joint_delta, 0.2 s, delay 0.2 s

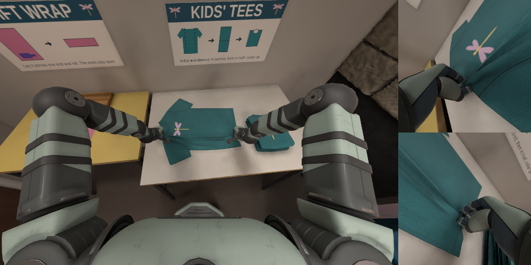R joints 110 18 15 102 10 29 -15, 534 -209 13, 1 2 -100, 100 -1 1, 0, tips 15 37 102, 19 50 105, 3 48 104, -10 45 102. L joints 110 22 19 102 13 28 -21, 533 214 13, 0 0 -100, -100 1 0, 0, tips 13 -35 102, 13 -49 105, 3 -47 104, -10 -43 102. Torso joints 757. Base. Head 0 56. Camera 125 -1 678, 56 0 -83, 0 -100 0

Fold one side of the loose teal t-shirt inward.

R518502499513506494503500t502522488i498483493m501494497r500500500 L517503498514508496503499t504477488i504518492m500507497r500500500 B500500500 E500500
